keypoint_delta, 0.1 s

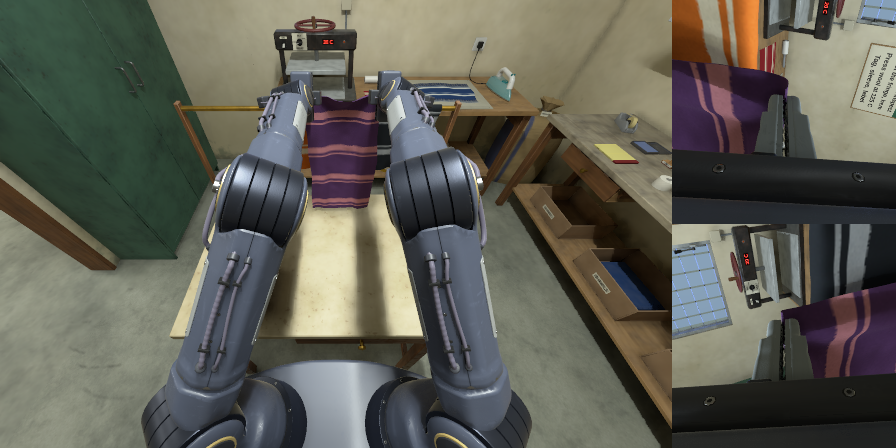R 122 311 736, -7 34 94, 0 94 -34, 2. L -76 313 736, 7 34 94, 1 -94 34, 2. Base. Head 0 50. Camera 1598, 0 77 64, 100 0 0

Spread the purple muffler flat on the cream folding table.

R500500500500504499500496502 L500500500500504498500496501 E500500
